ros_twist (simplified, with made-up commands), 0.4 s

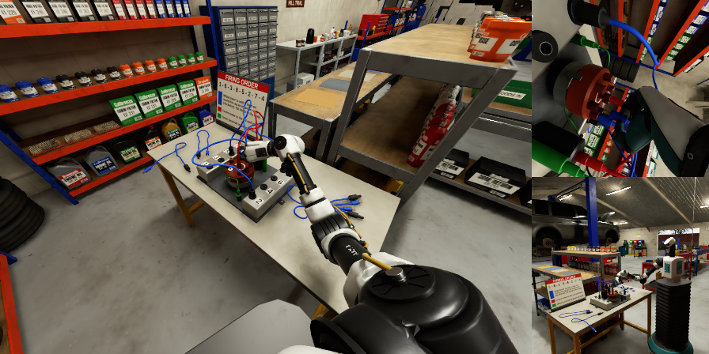R 669 -307 182, 90 -6 -44, 4 100 -5, 3, tips 18 34 106, 18 59 108, 6 45 63, -10 42 56, -22 42 51. Base. Head -30 42. Camera 77 -47 652, 62 -37 -69, -50 -87 1

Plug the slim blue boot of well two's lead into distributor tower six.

twist: {linear: {x: 0.000, y: 0.000, z: 0.000}, angular: {x: 0.00, y: 0.00, z: 0.00}}
gripper: {position: 0.000}
thumb: {thumb_x: 0.000, thumb_y: 0.000, thumb_z: 0.000}
index: {index_x: 0.000, index_y: 0.000, index_z: 0.000}
middle: {middle_x: 0.000, middle_y: 0.000, middle_z: 0.000}
ring: {ring_x: 0.000, ring_y: 0.000, ring_z: 0.000}
little: {little_x: 0.000, little_y: 0.000, little_z: 0.000}
cmd_vel: {linear: {x: 0.000, y: 0.000}, angular: {z: 0.000}}
head: {pan: 0.00, tilt: 0.00}
